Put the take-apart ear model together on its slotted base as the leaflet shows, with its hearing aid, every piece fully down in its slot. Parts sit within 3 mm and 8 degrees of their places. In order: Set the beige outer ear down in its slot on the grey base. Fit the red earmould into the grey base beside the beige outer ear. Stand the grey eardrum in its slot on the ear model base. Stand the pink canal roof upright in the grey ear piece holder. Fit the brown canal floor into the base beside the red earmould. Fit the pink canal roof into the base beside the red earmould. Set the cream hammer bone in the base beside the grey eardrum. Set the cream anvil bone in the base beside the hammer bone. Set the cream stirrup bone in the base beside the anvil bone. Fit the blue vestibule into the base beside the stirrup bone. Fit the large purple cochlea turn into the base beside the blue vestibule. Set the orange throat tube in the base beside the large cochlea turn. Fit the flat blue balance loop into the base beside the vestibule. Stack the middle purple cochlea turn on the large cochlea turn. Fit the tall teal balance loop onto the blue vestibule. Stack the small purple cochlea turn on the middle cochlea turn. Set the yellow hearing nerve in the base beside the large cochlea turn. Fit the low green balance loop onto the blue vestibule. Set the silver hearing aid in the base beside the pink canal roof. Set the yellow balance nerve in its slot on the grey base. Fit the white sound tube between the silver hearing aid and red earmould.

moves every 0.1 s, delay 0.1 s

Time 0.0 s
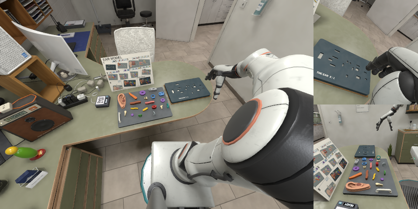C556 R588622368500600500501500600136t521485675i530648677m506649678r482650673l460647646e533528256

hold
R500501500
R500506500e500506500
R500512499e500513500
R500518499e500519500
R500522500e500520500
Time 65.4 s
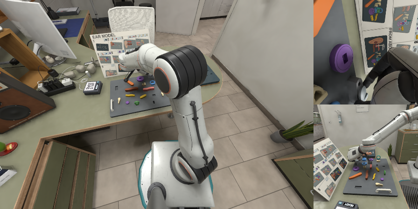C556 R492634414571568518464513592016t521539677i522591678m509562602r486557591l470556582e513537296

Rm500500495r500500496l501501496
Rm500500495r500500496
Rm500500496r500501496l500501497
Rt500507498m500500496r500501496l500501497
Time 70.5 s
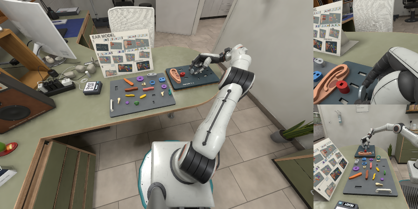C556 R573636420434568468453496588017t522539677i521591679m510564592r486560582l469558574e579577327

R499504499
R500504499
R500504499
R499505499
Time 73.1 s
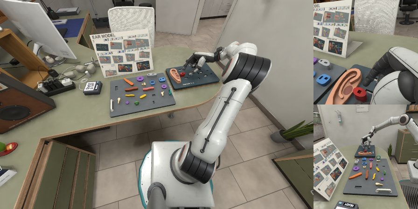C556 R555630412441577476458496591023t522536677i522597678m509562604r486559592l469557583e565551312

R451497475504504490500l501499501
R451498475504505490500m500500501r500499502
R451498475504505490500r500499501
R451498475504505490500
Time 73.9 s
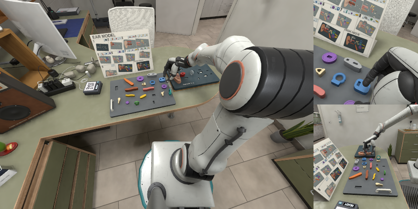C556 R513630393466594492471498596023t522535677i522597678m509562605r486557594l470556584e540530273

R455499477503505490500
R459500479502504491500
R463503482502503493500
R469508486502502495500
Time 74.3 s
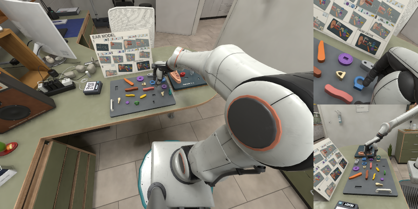C556 R494632383480598498478498597023t522535677i522597678m509562605r486557594l470556584e539529261

R477512489501502496500
R487512494
R495509497
hold
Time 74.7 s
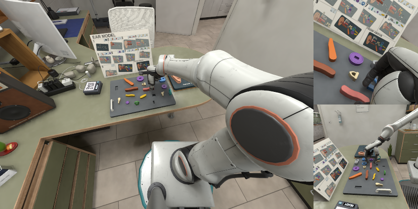C556 R489636381483599498479498598023t522535677i522597678m509562605r486557594l470556584e539529262

hold
hold
hold
hold
hold
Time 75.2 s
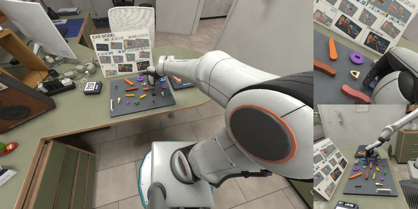C556 R489636381482598498479498598023t522535677i522597678m509562605r486557594l470556584e538529262

R502500500
hold
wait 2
Rt500504500i500494500
Rt500505500
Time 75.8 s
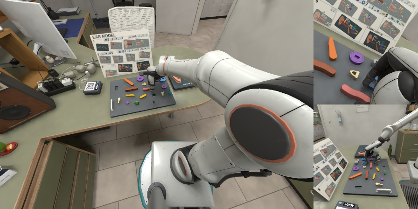C556 R489636381482598498479498598019t522537677i522594679m509562605r486557594l470556584e538529262

Ri500493500
Rt500504500
Rt499500500i500497499
Rt500505499i501494498m500500499r500500499l500500499
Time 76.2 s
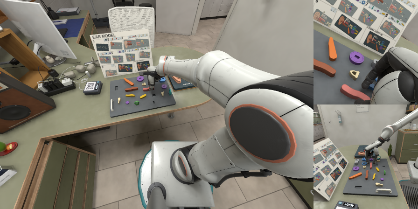C556 R489636381482598498479498598013t521541677i522589678m509562605r486557594l470556584e538529262

R501501500t500502500i499500500m499500500r499500500l500500501
R501505501500501500500t500504499i500497499m500500499r500500499l500500499
R501509501t500506498i500494498m500500496r500501496l500501497
R501510501500501500500t499500500i500502500m500500501r500500501l501500500
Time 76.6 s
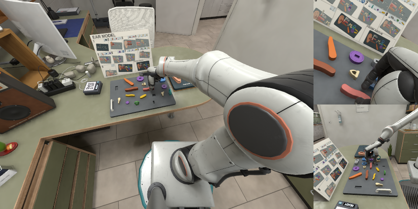C556 R489639382482598498480498598006t522546676i522585677m509562604r486557592l470556583e538529263

R501508500t500501501i500500501m500500502r500500502
R500505499l500499502
Rt500503501i500498501l500500501
Rt500504500i500497500
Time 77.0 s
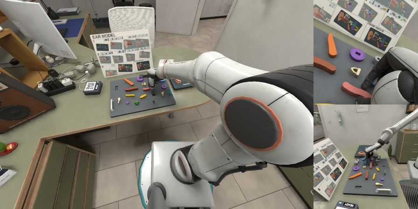C556 R489641382482598498481498598005t522547677i523585678m509562606r486557594l470555584e538529264

Rt500505500i500496500
Rt500505500i500495500
Rt500504499i500497499m500500499r500500499l500500499
Rt501509497i502492497m500500496r500500496l500500497
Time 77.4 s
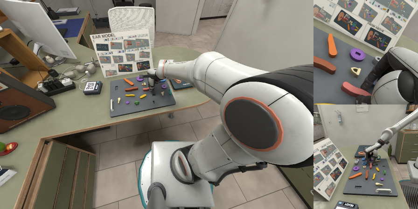C556 R489641382483598498481498598002t521549677i522583678m509562605r486557594l470556584e538529264

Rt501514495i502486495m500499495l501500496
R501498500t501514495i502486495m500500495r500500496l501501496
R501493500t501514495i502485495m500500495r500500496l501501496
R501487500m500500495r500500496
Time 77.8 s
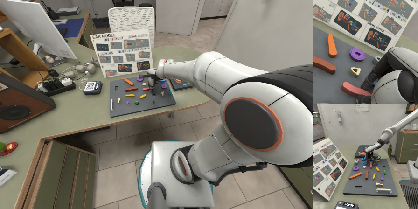C556 R489639382482598498481498598000t521551676i522582678m509562599r486557588l470557579e538529264

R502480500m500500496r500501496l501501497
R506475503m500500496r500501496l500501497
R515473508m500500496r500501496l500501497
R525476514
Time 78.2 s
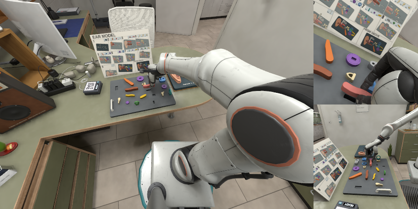C556 R494629384482598499481498598000t521550676i523582678m509562594r486558583l470558575e539529260

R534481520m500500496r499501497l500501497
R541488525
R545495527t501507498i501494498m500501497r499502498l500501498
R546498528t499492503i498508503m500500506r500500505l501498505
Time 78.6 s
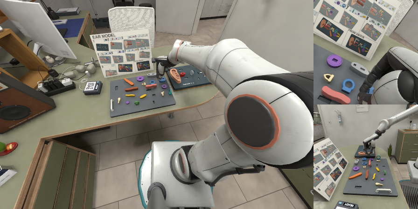C556 R512625395482598498480498598000t522557674i524574676m509563590r486559581l469559573e538529265

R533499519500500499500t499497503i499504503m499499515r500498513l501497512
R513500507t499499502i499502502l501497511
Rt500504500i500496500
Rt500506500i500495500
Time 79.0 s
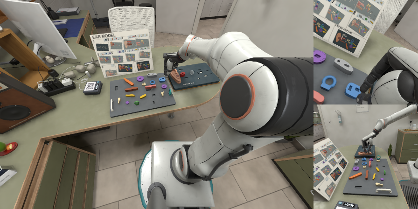C556 R517625399483598498480499598000t521556676i523577678m508561605r486557593l470555585e539530270

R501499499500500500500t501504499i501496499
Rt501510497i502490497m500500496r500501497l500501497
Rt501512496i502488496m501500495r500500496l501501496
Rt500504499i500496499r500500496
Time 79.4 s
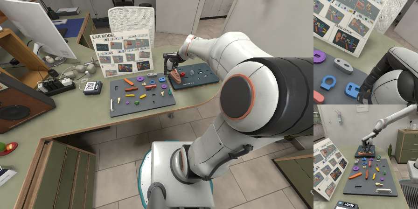C556 R518625399482598498480499598000t521558676i524574678m509562601r486557590l470556582e539530270

Ri500497499m500500495r500500496l501501496
R498499498t500501499i500499499m500500497l500500498
R493499496501500499500t500493500i499508500m500500501r500500501l500500501
R485499491501500497500t500481500i498518500m500500503r500500503l501498504
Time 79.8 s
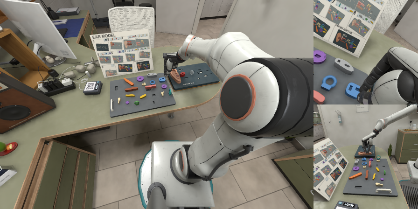C556 R516625398483599498480499598000t521556676i523576678m509562598r486557588l470557579e539529269

R475499485501501495500t500479500i498521501m500500503r500501505l501498504
R466501481502501493500i498516500m500500503r500500503l500500503
R461504478503501492500i499508500m500500503r500500503l500500502
R462509478502501492500m500500503
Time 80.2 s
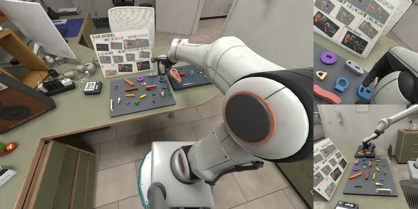C556 R503626391493600501482498598022t521536676i521597678m509562603r486557593l470555584e538529262

R468514482501501493500i500501500m499500503
R478516488501500495500
R489515493
R496510497
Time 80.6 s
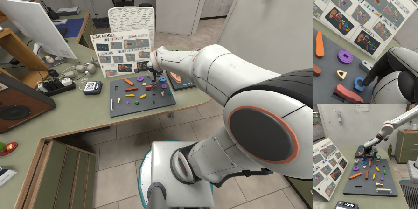C556 R493632385501600503482498598023t521535676i521598678m509561606r486557594l470555585e538529262

R499505499
R500501499
hold
hold
Rt500503501i500495500
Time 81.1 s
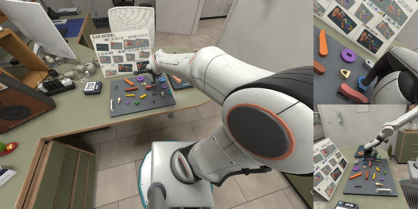C556 R493634385501600502482498598023t521535676i521599678m509561606r486557594l470555585e538529263

hold
R501500500t500504500i500494500
Rt500506500i500495500
Rt500502499i500498499
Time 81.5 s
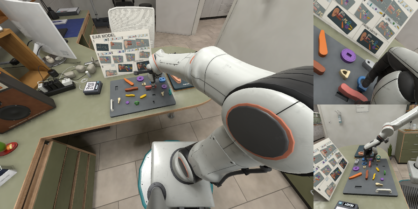C556 R493634385500600502482498598014t521541677i522592679m508561606r486557594l470555585e538529263

Rt501506499i501494499m500500498r500500499l500501499
Rt500502500i500499500m499500500r499500500l500501500
Rt500503499i500496499m500500499r500500499l500500499
Rt500508498i501492497m500500496r500500496l500500497
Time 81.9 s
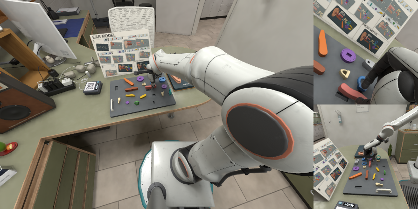C556 R493634385500600502482498598009t522545676i523588678m508561604r486557593l470556584e538529263

Rt500499500i500501500m500500501r500500501l501500500
R501501499t500502500i500499500m499500500r500500501l501500500
R501506499t501505499i501495499m499501497r500501498l501501498
R502510500500501501500t501510497i502489497m500500495r500500496
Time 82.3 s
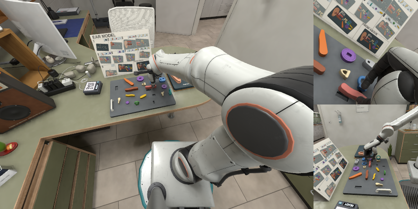C556 R493636385500600502482498598001t522550675i524583676m508562601r486558591l470556582e538529263

R501511500t500496501i500505501m499500503r500500502l500500502
R501508499t499496503i499506503
R501506499t499493502i498508502m500500505l500499503
R501503500t500504499i500496499m501500498r500500498l500500499
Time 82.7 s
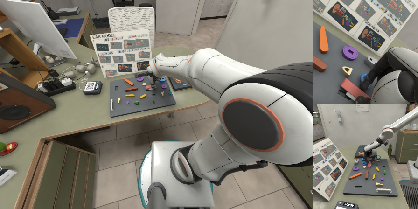C556 R493639385500600502483498598006t521547677i524588678m507561605r486557594l470556585e537529265

Rt500502500i499500500m501501500r500499500l501500500
Rt500503501i500499501
Ri499499501r500500501l500500501
Rt500504500i500496500
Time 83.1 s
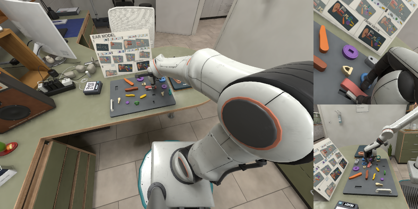C556 R493639385500600502483498598003t522550677i523586678m508562605r486556594l470556584e537529265

Rt500505500i500495500
Rt500505500i500495500
Rt500504500i500495500
Rt500504500i500494500
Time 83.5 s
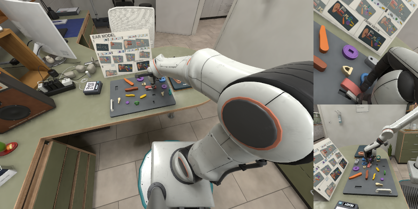C556 R493639385500600502483498598000t522556677i523579678m508562605r486557593l469556585e537529265

Rt499505500i500494500
Rt499501499i500497499
Rt500508497i501491497m501499498r500500498l501500498
Rt501514495i502486495m501500495r500500496l501501496
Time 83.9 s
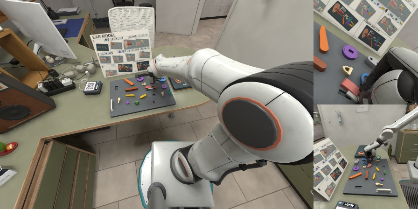C556 R493639385500600502483498598000t521557676i523576678m509562604r486557592l470556583e537529265

Rt502517495i503483494r500500496
Rm500500495r500500496l501501496
R500496499m500500496r500500496l501501497
R500492499m500500496r500501496l501501497
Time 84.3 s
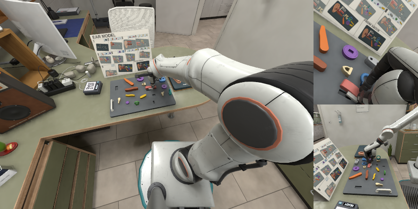C556 R493639385500600502483498598000t521558677i523575679m509562598r486557588l470557579e537529265

R501487500m500500496r500501496l500501497
R501485500m500500496r500501496l500500497
R501488500m500500496r499501496l500501497
R500494499m500500496r499501496l500501497
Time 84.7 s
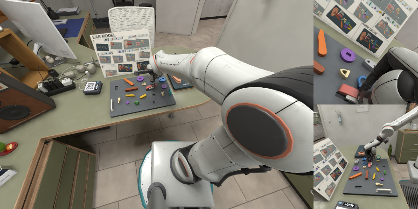C556 R493633385500600502483498598000t521558677i523575678m509562593r486558582l470558575e538529263

hold
Rm500501497r500502498l500501498
R501499500
hold
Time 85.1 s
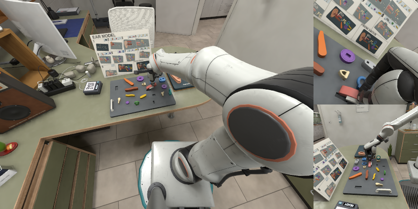C556 R493633385500600502483498598000t521558677i523575678m509563589r486560580l469560573e538529263

Rm500501499r499502499
Rt501510497i501493498m500501500
Rt500487503i499516503m500500503r500500501
Rt499466505i496550503m500500506r500497504l501498503
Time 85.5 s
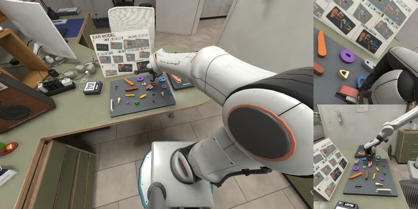C556 R493633385500600502483498598000t521558677i523577679m509564590r486561579l469560572e538529263

Rt497441502i496561500m500498512r500497509l501498504
Rt502449498i499544497m499498512r500497510l502496508
Rt502465496i502519497r500499505l501498508
Rt502478495i502515496m500500505r500500503
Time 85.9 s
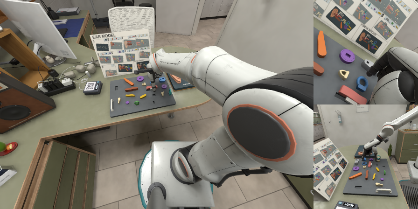C556 R493633385500600502483498598081t522498679i521637679m509562603r486557590l470556580e538529263

Ri501511497r500500503l500500504
hold
Rr500500503
Rt500502501i500499500
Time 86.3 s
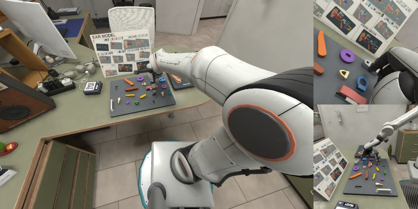C556 R493633385500600502483498598099t522485675i522648676m509562606r486557593l470556584e538529263

Rt500511501i500494501
Rt500516501i500489501
Rt500512501i500486501
Ri500486500
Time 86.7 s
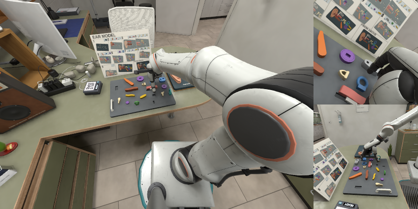C556 R493633385500600502483498598079t522499678i522636678m509562606r486557594l470556584e538529263

Ri500487500
Rt500501498i500487500
Rt500507499i500486500
Rt500509499i500487494
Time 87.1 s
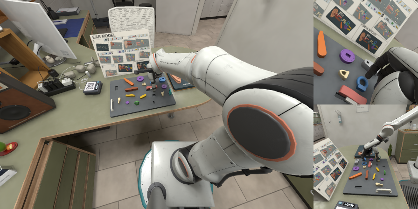C556 R493633385500600502483498598066t522503677i522618678m509562606r486557594l470556584e538529263

Rt500510499i500488487
Rt499511500i501488480
Rt500511499i502489485
Rt500511493i501496492
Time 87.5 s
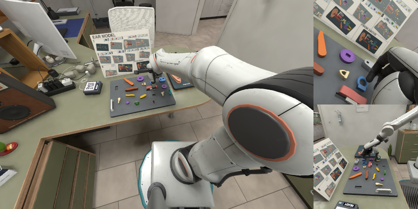C556 R493633385500600502483498598043t521517676i523600658m509562606r486557594l470556584e538529263

Rt501512485i501497498
Rt501511480i500498500
Rt501511485
Rt499501501i500498500m500500499
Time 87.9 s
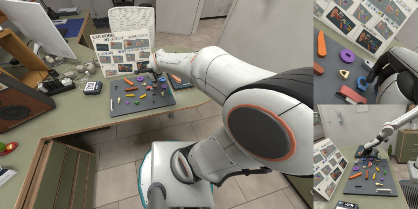C556 R493633385500600502483498598025t523533656i524597656m509562606r486557594l470556584e538529263

Rt499502504i501495499m500500497r500501497l500500498
Rt501501498i500499500m499500500r500500501l500500501
Ri500501500m500500501r500500501l500500501
Rt501502495m500500502
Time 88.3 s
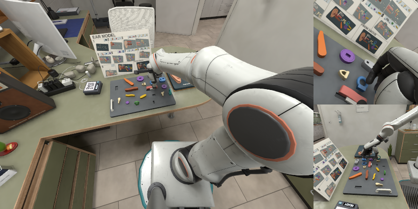C556 R493633385500600502483498598023t524534656i524595656m509562605r486557594l470556585e538529263

R499502499500499500500t500502498
R498507498500498500500
R496513498499497500500
R493517497498496500500
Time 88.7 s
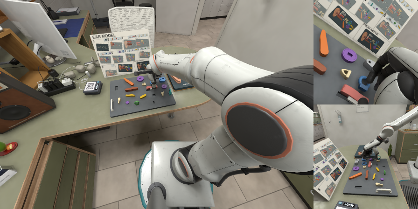C556 R492637385500600501479499598022t524536654i524597656m509562606r486557594l469556585e537529264

R494516497499496500500
R497513498500498500500
R500508499
hold
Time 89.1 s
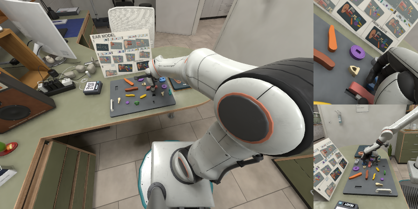C556 R490642384500600500477500597022t524536654i524597656m509562606r486557594l469556585e536529267

hold
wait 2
R500500499
R500505499
R500509499501501500500
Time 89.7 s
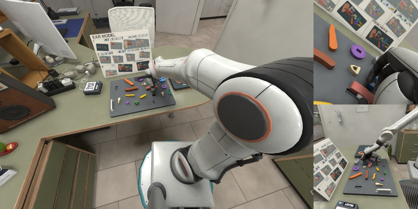C556 R490643384500600500477500597022t524536654i524597656m509562606r486557594l469556585e536529268

R501511499
R501509499
R501505499
hold
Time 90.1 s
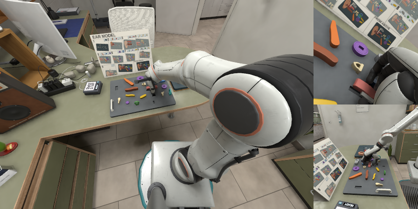C556 R490647384500600501478499597022t524536654i524597656m509562606r486557594l469556585e535530269

hold
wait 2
R500500500
hold
R501501500
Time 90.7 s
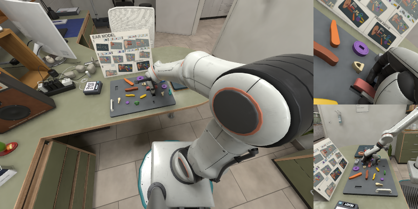C556 R490648384500600501478499597022t524536654i524597656m509562606r486557594l469556585e535530270

R501501500
R501501499
Rt501505500i501495500
hold
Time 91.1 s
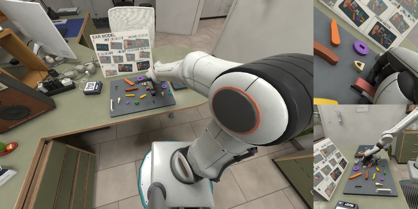C556 R490648384500600501478499597018t524539654i525594656m509562606r486557594l469556585e535530270

Ri500495500
Rt500502500i500495500
Ri500495500
R500500500t500502500i500499500
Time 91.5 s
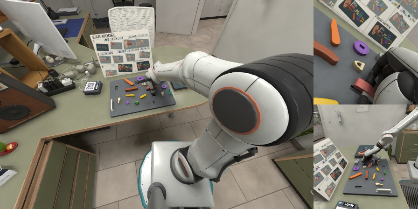C556 R490648384500600501478499597013t524541655i525590657m509562605r486557594l469556585e535530270

Rt500500499i500499499m500500499r500500499l501500499
R501501500t500503498i501496498m500500496r500500496l501500496
Rt500505498i501493497m500499495
Rm500500495r500500496l501501496
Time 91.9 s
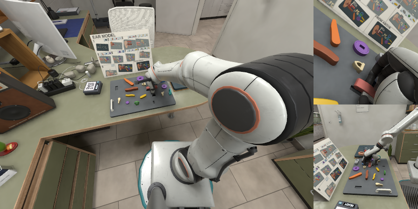C556 R490648384500600501478499597012t524542654i525588656m509561601r486557590l470556581e535530270

R501500499t501507499i501493498m500500495r500500496l501501496
R501501499t501507498m500500496r500500496
Rm500500496r500501496l500501497
Rm500500496r500501496l500501497
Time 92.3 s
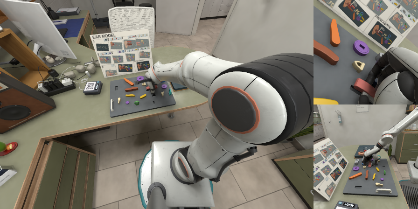C556 R490648384500600501478499597011t524542654i525588656m509562596r486557585l470557577e535530270

hold
Rm500500496r500501496l500501497
hold
Rm500501497r499501497l500501497
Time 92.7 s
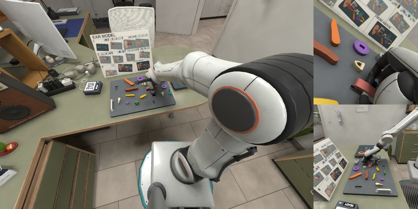C556 R490648384500600501478499597011t524542654i525588656m509562591r486558581l469558574e535530270

Rm500502498r499502498l500501498
hold
hold
R500495499
R501491499
